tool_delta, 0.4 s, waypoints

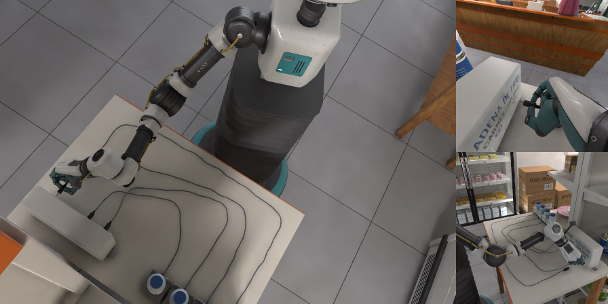R -312 1354 409, -26 87 -42, -85 0 53, 2, tips 17 34 106, 18 57 108, 7 45 62, -10 43 56, -22 42 50. Base. Camera 1399, 14 91 38, 99 -16 0

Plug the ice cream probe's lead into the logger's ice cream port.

R502501501500500500498t500506497i501493496m500500501r500500500l500500500 B500500500
